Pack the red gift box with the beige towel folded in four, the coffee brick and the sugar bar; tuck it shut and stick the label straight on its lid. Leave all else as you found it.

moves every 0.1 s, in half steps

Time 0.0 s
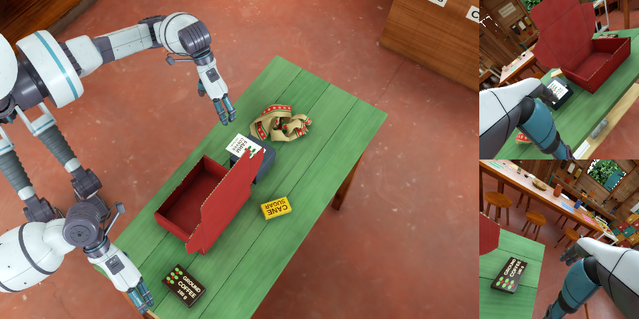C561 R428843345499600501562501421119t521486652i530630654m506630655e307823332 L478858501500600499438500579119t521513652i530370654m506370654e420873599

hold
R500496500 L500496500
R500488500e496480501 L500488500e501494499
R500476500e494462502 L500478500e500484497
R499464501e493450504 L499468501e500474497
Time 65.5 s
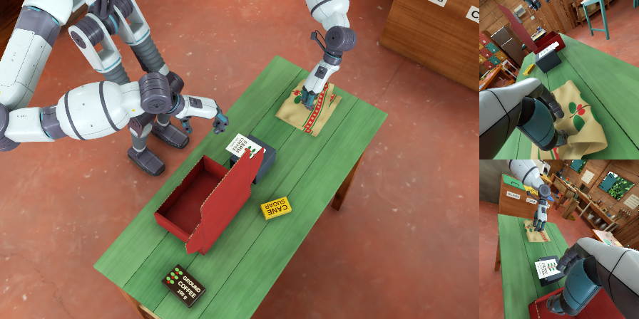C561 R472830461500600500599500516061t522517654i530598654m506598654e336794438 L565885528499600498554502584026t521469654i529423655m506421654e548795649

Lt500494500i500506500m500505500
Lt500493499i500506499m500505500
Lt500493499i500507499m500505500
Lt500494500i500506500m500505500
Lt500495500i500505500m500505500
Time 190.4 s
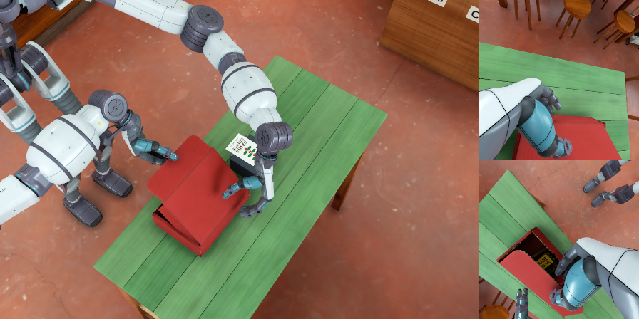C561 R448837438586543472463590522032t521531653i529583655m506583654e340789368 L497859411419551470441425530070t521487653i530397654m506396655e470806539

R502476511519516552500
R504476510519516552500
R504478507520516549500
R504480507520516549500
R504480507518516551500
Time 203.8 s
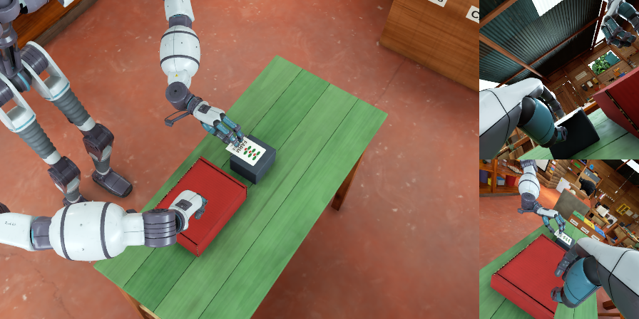C561 R463849394502600503553496585025t521535654i529581655m506581655e341797371 L495871474566557451454582533019t522462653i530422654m506422654e440833622

Lt500496500i500504500m500505500
Lt500496500i500504500m500505500
Lt500496500i500504500m500505500
Lt500496500i500504500m500505500
Lt500496500i500505500m500505500
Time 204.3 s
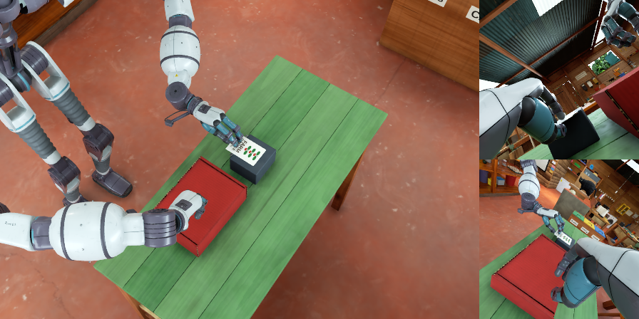C561 R463849394502600503553496585025t521535654i529581655m506581655e341797371 L495871474566557451454582533007t522456653i530428655m506430655e440833622

Lt500496500i500505500m500502500
Lt500501500i500505500m500500499
hold
Lt500493498i500504499m500504499
Lt501485496i499507497m500506499
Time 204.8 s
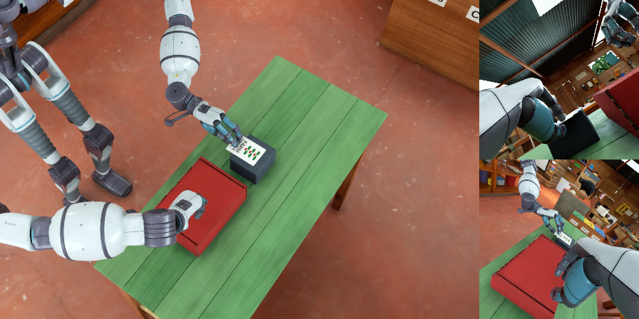C561 R463849394502600503553496585025t521535654i529581655m506581655e341797371 L495871474566557451454582533004t522456653i530431655m506430654e440833622

Lt501488497i499505498m500504499
Lt501495498i500503498
L501504499i500505498
Lt501496499m501505498
hold
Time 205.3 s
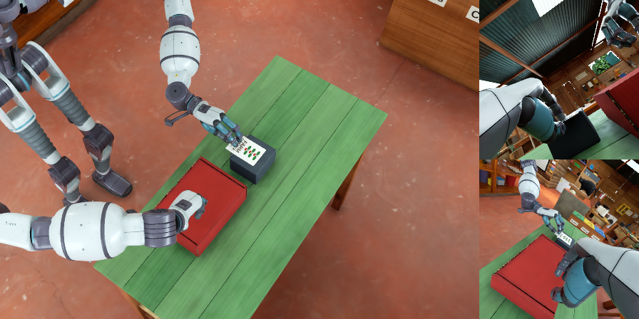C561 R463849394502600503553496585025t521535654i529581655m506581655e341797371 L495870474567557451454582533001t522453653i530431654m506431654e440833622

L500502500t501493498i500505498
Lt500492498i500506498m500505498
Li500507498
L501502499t501492497i500507497m500506497
Lt501491497i499508497
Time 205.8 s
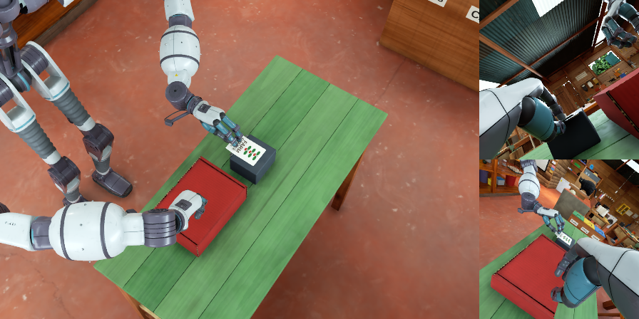C561 R463849394502600503553496585025t521535654i529581655m506581655e341797371 L495870474567557451454582533000t522451652i530432654m506431654e440833622

Lt501490497i499508497m500506497
L500502500t501490497i499509497m500507497
Lt501489496
Li500510496
L500504500t502488496i500511496m501507497
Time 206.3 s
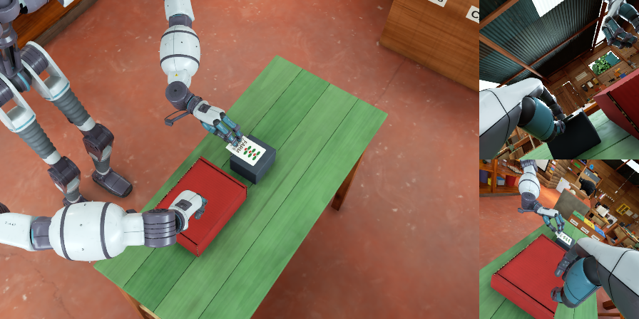C561 R463849394502600503553496585025t521535654i529581655m506581655e341797371 L495870474566557451454582533000t522450652i530432654m505432654e440833622

hold
L496496504
L490488506t501488496
L484484509t501489496
L482478513
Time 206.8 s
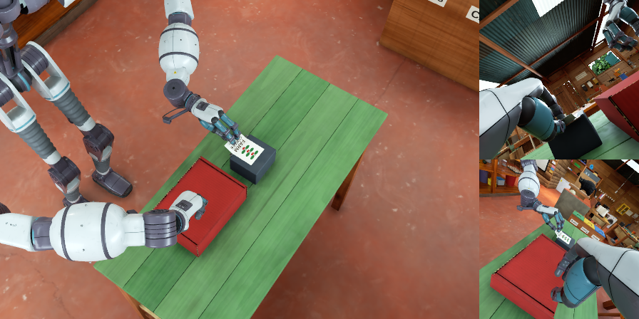C561 R463849394502600503553496585025t521535654i529581655m506581655e341797370 L493867475566557451454582533000t522449652i530434654m506433654e440832623

L488468511
L490460506
L491452505e511474512
L494448505t501488496m500506497e513470512
L494444505
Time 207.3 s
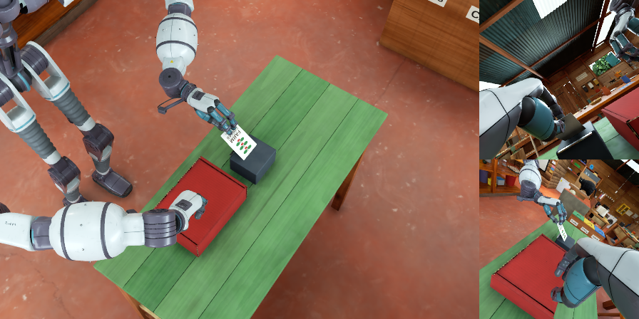C561 R463849394502600503553496585025t521535654i529581655m506581655e341796371 L491855477566557451454582534000t522450652i530434654m506434653e442826627

L491446505
L493446504
L496450504
L497470503
L499488501
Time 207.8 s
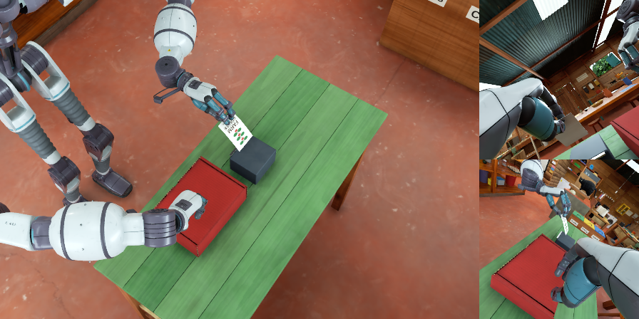C561 R463849394502600503553496585025t521535654i529581655m506581655e341797371 L489844478566557452454582534000t522450652i530434654m506434653e443821629

hold
hold
L484502461e508528464
L468502421e510560427
L462504406500500497500e507572411
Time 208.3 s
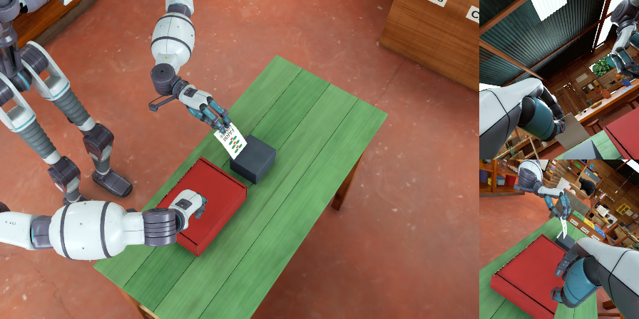C561 R463849394502600503553497585025t521535654i529581655m506581655e341797371 L485844468566557451454582534000t522450652i530434654m506434653e444827622

L460502407e501568411
L460502410e499562411
L462500411499502499500e497556409
L460502410e496550408
L460502410499500499500e492546406
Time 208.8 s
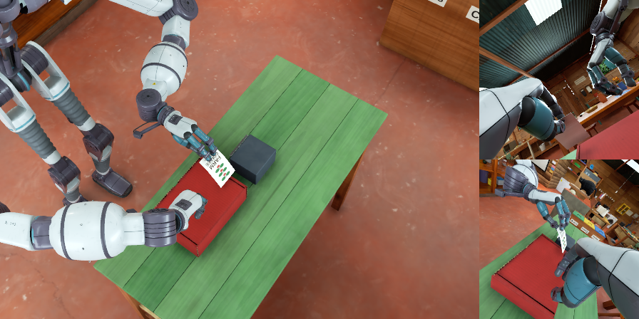C561 R463849394502600503553497585025t521535654i529581655m506581655e341797371 L474844443567556451455583533000t522450652i530434654m506434653e444843597

L460502410e489540406
L462504411499502499500e489536409
L465508421e485532420
L469514437e483526435
L477526465e484518464
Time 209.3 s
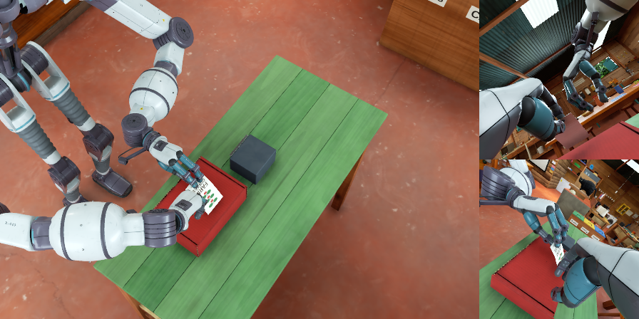C561 R463849394502600503553496585025t521535654i529581655m506581655e341797371 L465846422567555450456584533000t522450652i530434654m506434653e440853574

L484540488e483514493
L487542503e484512509
L485534510e487510512
L485534513e488510516
L485532513e488510513
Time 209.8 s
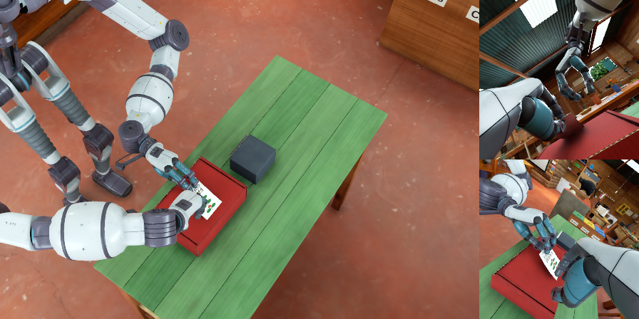C561 R463849394502600503553496585025t521535654i529581655m506581655e341797371 L461857424567555450456584533000t522450652i530434654m506434653e436856574

L487526509499500499500t500488496m501506497e489508512
L488526508
L491524508
L493522507
L496514504
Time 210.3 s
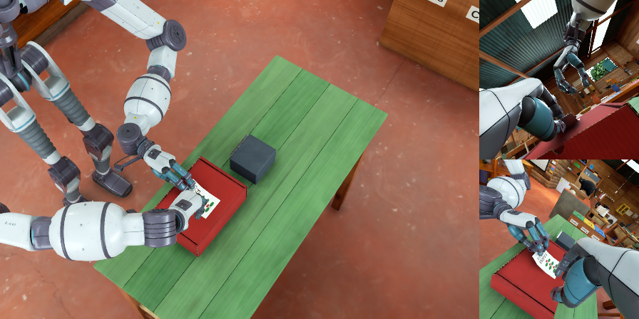C561 R463849394502600503553496585025t521535654i529581655m506581655e341797371 L458863426567554450457584533000t522450652i530434654m506434653e433858577

hold
hold
hold
R521518530e519504510
R542534559e541512522
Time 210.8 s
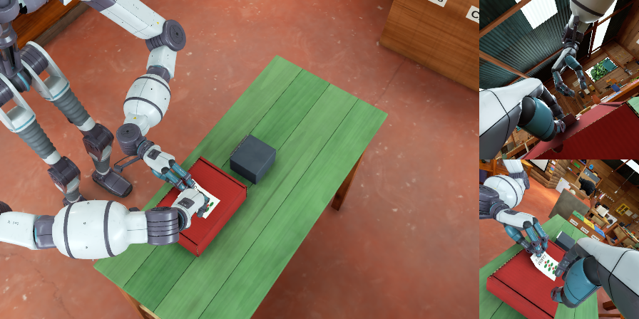C561 R466852398502600503553496585025t521535654i529581655m506581655e342797371 L458863426567554450457584533000t522450652i530434654m506434653e433858577

R554542573e549518529
R551538567
R535538552
R522532531
R510526515
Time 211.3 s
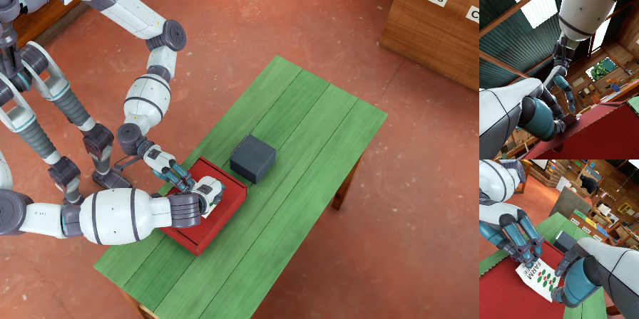C561 R476862412501600503553497585025t521535654i529581655m506581655e353802378 L458863426567554450457584533000t522450652i530434654m506434653e433858577

R504524507
R500526500
R500526500
R500514500
R500508500
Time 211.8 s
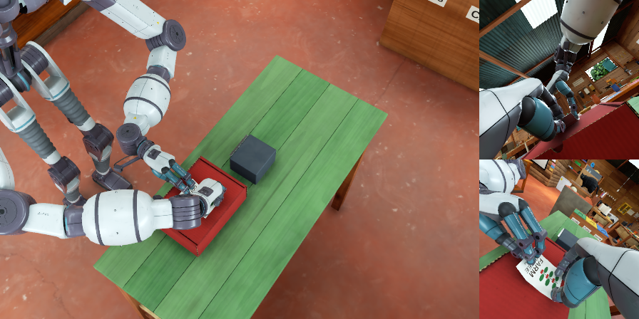C561 R476866412502600503553497585025t521535654i529581655m506581655e354805380 L458863426567554450457584533000t522450652i530434654m506434653e433858577

L500502500
hold
R499506501 Lt500492497i500507497m500505497
R491506508 L500498500t500497499i500502499m500502499
R481508514t501500500 L500496500t500501500i500499500m500499500
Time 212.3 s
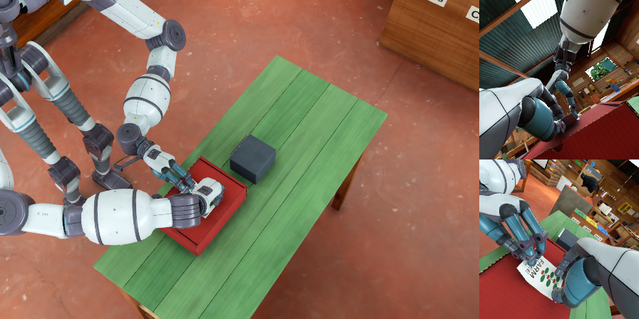C561 R475866413502600502553497585025t519535653i529581655m506581655e353805380 L458863426567554450457584533000t522450652i530434654m506434653e433858577

R475508517e477502489 L500496500
R475508517t504499500 L500496500t500501500i500499500m500499500
R481508514t504499500 L500494500t500501500i500499500m500499500
R487508509 Lt500503500i500497500m500497500
R491510505i501500500 L501494499t500507500i500493500m500493500
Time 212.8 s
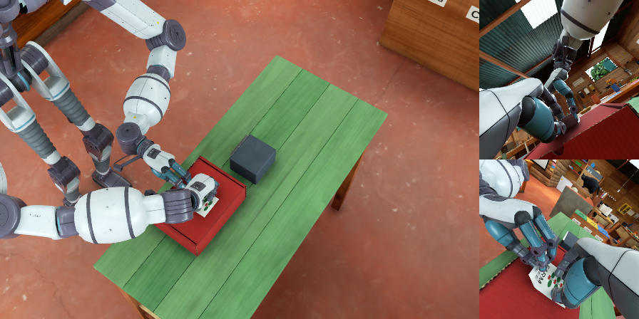C561 R470867416502600503553497585025t522536653i529580655m506581655e349805377 L458862426567554450457584533002t522454653i530431654m506431653e433858577

Lt499508500m500493501
R499510501 Lt499508500i500495501m500494501
Ri500501500 Lt499506500i500497501
Rt501498501
hold
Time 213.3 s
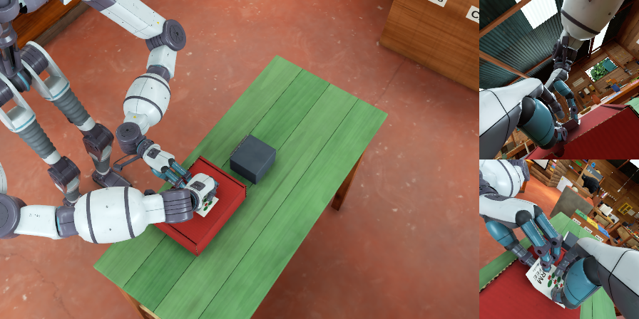C561 R470867416502600502553497585025t522536653i530581655m506581655e349805377 L458862426567554450457584533019t521464653i530424655m506424654e433858577

L500500500
L494498505t500499501
L488498508t500498501
Rt500498501 L484498512
Rt498498501 L482498513t500497500e501498510
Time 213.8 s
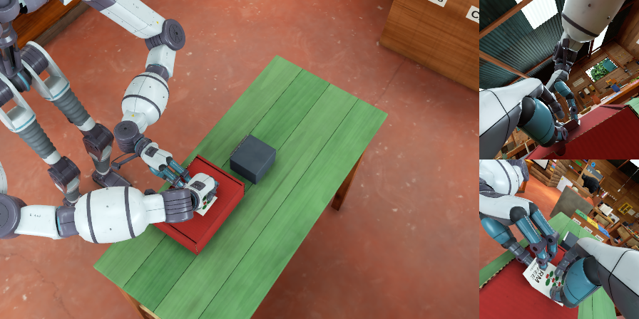C561 R470867417501600502553497585024t525537653i530581655m506581655e349805377 L456862428567554450457584533019t522464654i530424655m506424654e432859578

Rt497497501 L484496512t500496499
Rt495496500 L484496512
Rt495496500 L484496512t499496499
Rt494495500 L484494512t499496499
Rt494495501 Lt499495498
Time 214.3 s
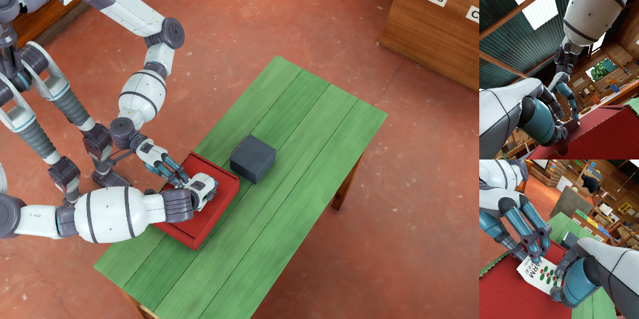C561 R470866417501600503553497585025t523536653i530581655m506581655e349805377 L452861430567554450457584533018t522463654i530424655m506424654e431859580

hold
Rt495495501 Lt499495498
Rt494495501
L496498501t499496499
R505512493 L488496508t499496499
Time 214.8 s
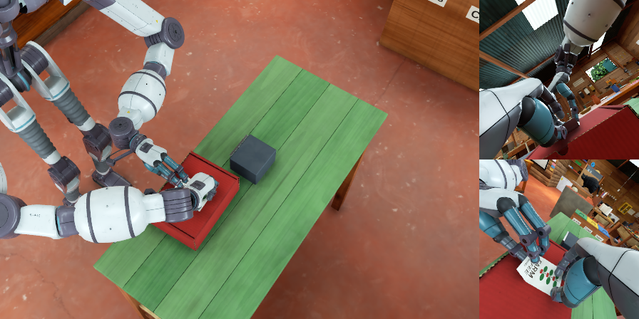C561 R470866417501600503553497585025t522536653i530581655m506581655e349805377 L452861431567554450457584533017t521461653i530424655m506424654e431859581

R513512488t494495500 L481494512
R515512487t495495500 L478494514
R515512487 L479496516
R516512485 L476488518t500499500e499500511
R518510487 L472480522t501500500e500498516
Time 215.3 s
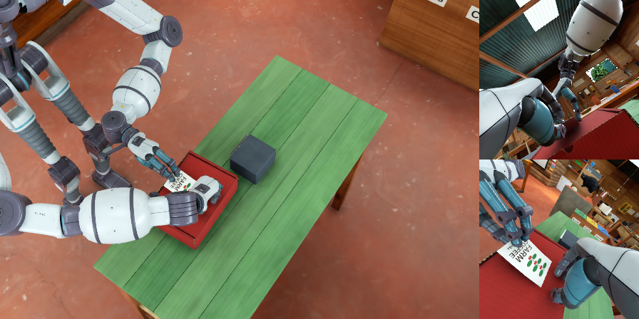C561 R474866414501600503553497585026t522534653i530581655m506581655e352805379 L445858435567554449457584532012t521457652i530424655m506424654e429860584

R513512488 L477470534t501501500e500494527
R510512491 L484460546t501502501e505488539
R507512493 L495452558t500502501e512478550
L506450567t500502501e516470561
Rt494497501 L511448570e517464565
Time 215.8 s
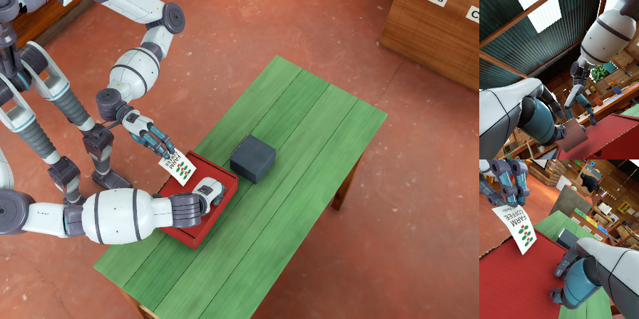C561 R475866413501600502553497585027t522534653i530581655m506581655e354805380 L442846451567554449457584533015t521460653i530424655m506424654e432855595

L510452563t500501500e516464561
Rt494498501 L506470537t500501500e510476536
Rt494498500
R502512496501500499500 L503502497
Rt495499500
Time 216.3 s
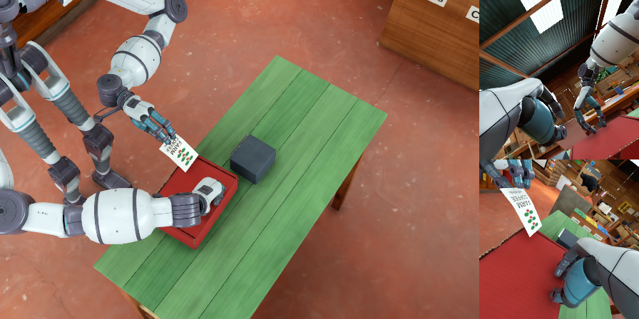C561 R475866413501600502553497585026t521534654i530581655m506581655e354805380 L443841458567554450457584533016t521461653i530424655m506424654e434850603

hold
Rt495498500 L503502500
hold
Rt495499499 L504504499
Rt496499499 Lt501500500
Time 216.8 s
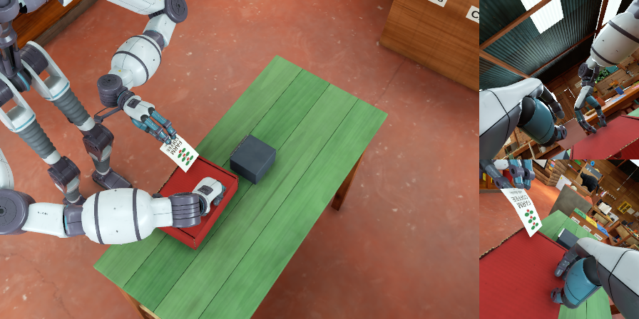C561 R475866413501600502553497585027t520534653i530581655m506581655e354805380 L443841458567554450457584533016t521461653i530424655m506424654e434850604

hold
hold
Rt497500500
hold
hold
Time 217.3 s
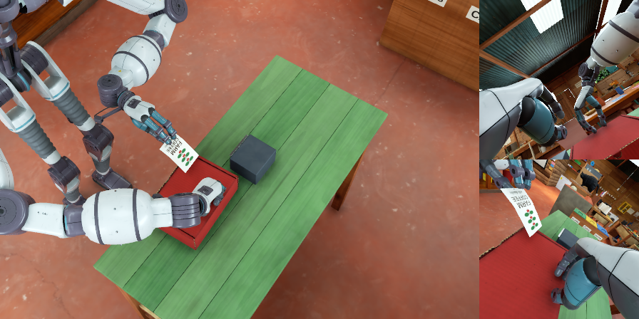C561 R475866413501600502553497585027t520534653i530581655m506581655e354805380 L443841458567554450457584533016t522461653i530424655m506424654e434850604

Rt497500501 L504502496
R501512499t498500501 L508502482500502500500
L511504467500504500500
R507514493501500499500t498500500 L511504458501504501500t499500500
R513514491501502499500 L511504458501504501500
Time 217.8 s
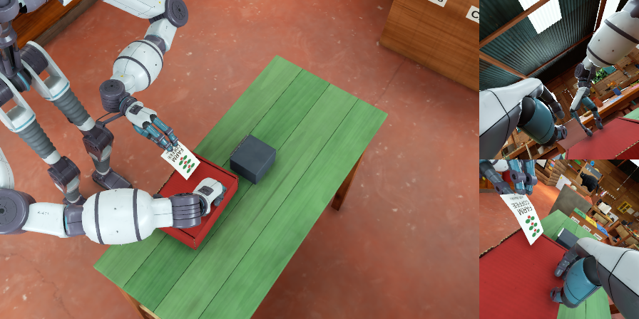C561 R476866412501600502554498584026t523535654i530581655m506581655e354805380 L445841451566555448457584534016t522461653i530424655m506424654e435851599

R516514488501504499500t497500500 L512504460499506501500e513502472
R519514488501504499500t495500500 L514504461e513500472
R521514487501504499500t494499500 L514504458500504500500
R521514487501504499500t492499500 L514504458500506500500
R518514487501504499500t492498500 L511504464
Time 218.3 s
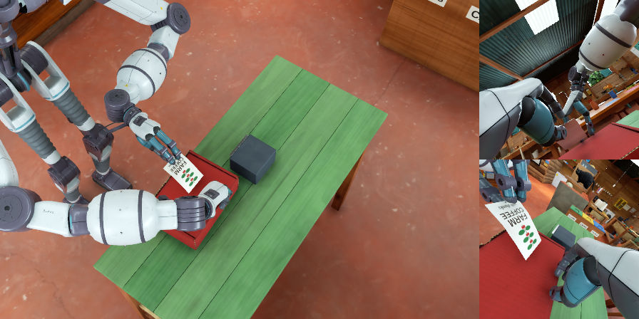C561 R480866410501600502557498582024t524537653i530581655m506581655e357804382 L448842440564554445459584535016t521461653i530424655m506424654e437852591

R518514487500504497500 L509502474500504500500
R519516488500504497500t492497500 L505502485
R518516490501504499500
R512514492t495496500e504500502
Rt497497500e499500499
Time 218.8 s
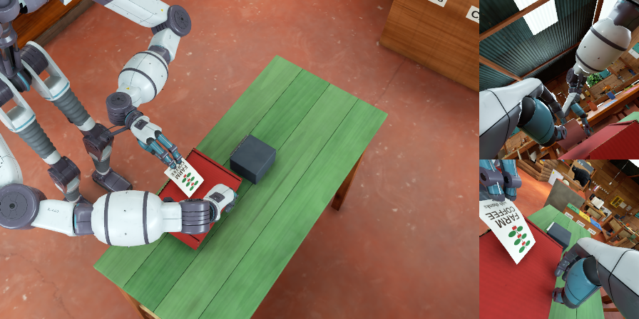C561 R484867408501600503560497580025t517535653i530580654m506581655e360803383 L448842438563554444459584536016t521461653i530424655m506424654e438852588

Rt498497500
Rt504500500 Lt500500499
Rt505501500
Rt505502500
L499500501
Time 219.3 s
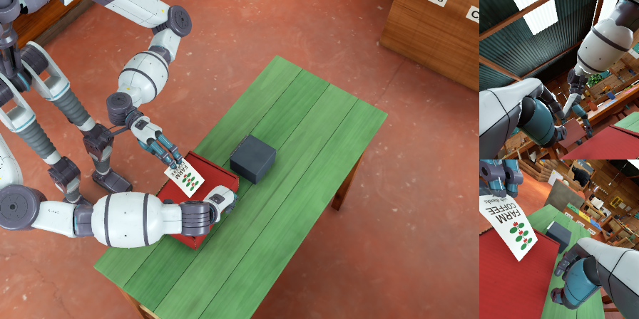C561 R484868407502600503560497580026t521535653i530581655m506581655e360804383 L449842437563554444460584536016t521461652i530424655m506424654e438852588

R499500501 L497500500t501500501
hold
hold
hold
Lt500499500
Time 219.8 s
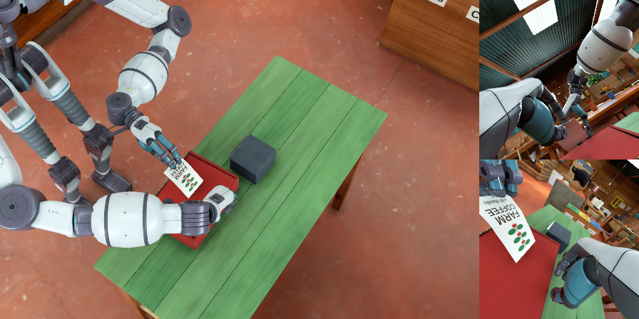C561 R484868407502600503560497580026t521535653i530581655m506581655e360804383 L448842437563554444459584536016t522461653i530424655m506424654e438852588

hold
hold
Lt499500500
hold
R500486497 L506504492500498500500
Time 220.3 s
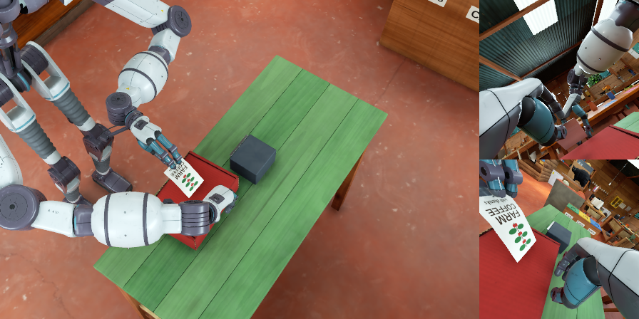C561 R484868407502600503560497580026t521535653i530581655m506581655e360804383 L448842437563554444459584536015t521460653i530424655m506424654e438852588

R496462493 L517510480500494500500e502504475
R488452484500498500500 L525514470500492500500t500501500
R476458476501494499500 L525514468500492500500
R464472471500488500500 L520518472500494500500
R454478463500484500500 L519518476500494500500
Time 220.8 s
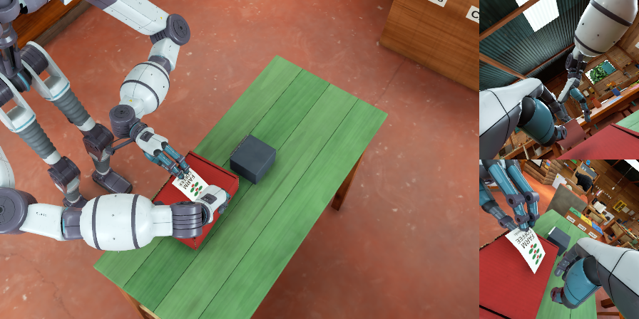C561 R478857401502600502555497584026t521535653i530581655m506581655e356800379 L455846430566554448457584533016t521461653i530424655m506424654e437855580

R448480463501482501500e470486478 L512522484e496506480
R446482463501482501500e469484480 L503528495500498500500e495504494
R462486472501486501500 L496532501e491506502
R482494486 L491530505
L491528508
